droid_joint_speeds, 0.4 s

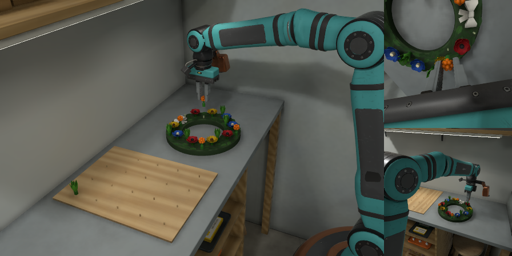R joints 6 10 94 0 76 80, 748 -76 111, 0 0 -100, 100 7 0, 21. Camera 35 915 692, 53 -68 -51, -80 -60 -4

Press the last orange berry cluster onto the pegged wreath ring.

[0.00, 0.01, 0.08, 0.02, -0.11, 0.02, 1.00]
